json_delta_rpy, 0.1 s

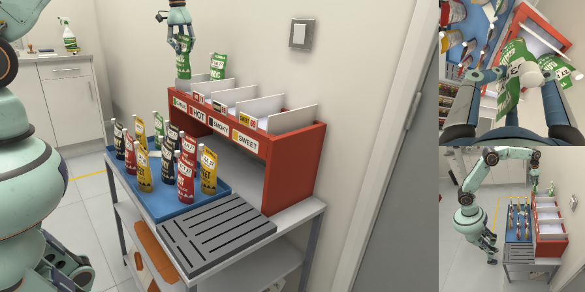R 583 207 434, 9 -3 -100, 100 -1 9, 18, tips 0 -17 146, 15 8 146, -14 8 147. Base. Camera 57 -773 571, 52 73 -44, 82 -58 2

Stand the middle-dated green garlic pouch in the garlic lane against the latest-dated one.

{"arm": {"position": {"x": 22.6, "y": 1.6, "z": -8.1}, "rotation": {"roll": 0.1, "pitch": -0.8, "yaw": 0.4}, "grip": 0.02}}
